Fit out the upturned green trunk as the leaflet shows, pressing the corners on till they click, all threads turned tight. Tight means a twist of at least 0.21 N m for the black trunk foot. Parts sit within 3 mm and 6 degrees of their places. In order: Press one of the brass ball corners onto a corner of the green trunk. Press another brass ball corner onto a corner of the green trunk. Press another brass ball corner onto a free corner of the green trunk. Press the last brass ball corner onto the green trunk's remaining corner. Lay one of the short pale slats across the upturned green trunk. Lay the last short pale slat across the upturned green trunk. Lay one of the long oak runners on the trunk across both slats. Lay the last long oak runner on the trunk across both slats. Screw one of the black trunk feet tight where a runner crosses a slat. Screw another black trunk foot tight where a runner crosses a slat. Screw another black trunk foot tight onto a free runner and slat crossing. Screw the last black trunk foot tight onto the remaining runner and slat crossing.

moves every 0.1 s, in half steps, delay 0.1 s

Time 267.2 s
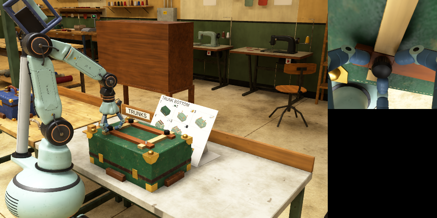C518 R431646624500600500557500418039t500473633i524513632m476514633e369538585

R500500500500502500500t500506500i491495500m509494500
hold
R500500500500504500500i495498500m505497500
R500500500500506500500t500503500i496498500m500500499
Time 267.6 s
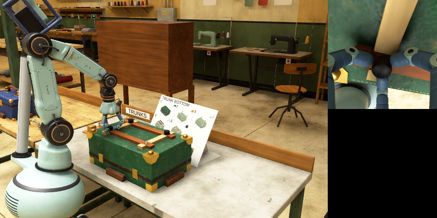C518 R431646624500600500556500417026t500478633i517509633m482510634e369538585

Ri499500500
R501500502500510500500t500502497i493497496m508495495
R498500501500536500500t500510493i484491488m519489487
R498500501500564500500t500515489i477487480m525485479
